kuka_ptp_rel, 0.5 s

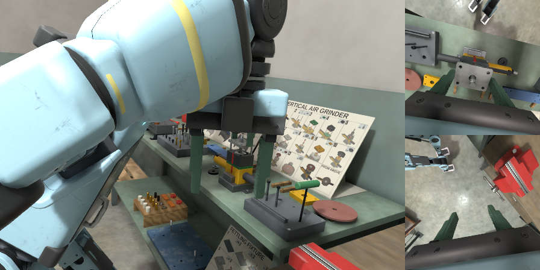R joints 153 78 -89 122 -64 116 -40, 344 -382 258, -1 -1 -100, 100 0 -1, 68. L joints 139 53 -96 120 -74 93 -84, 428 228 164, 1 0 -100, -49 87 0, 77. Torso joints 387. Base. Camera 314 -738 407, -2 97 -24, 100 3 7

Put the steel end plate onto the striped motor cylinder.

R: PTP_REL {A1 -0.08, A2 0.06, A3 -0.05, A4 0.06, A5 -0.06, A6 -0.07, A7 -0.03}
L: PTP_REL {A1 -0.94, A2 0.23, A3 -1.15, A4 0.89, A5 -1.41, A6 -1.48, A7 0.35}
L: GRIP(67.6)
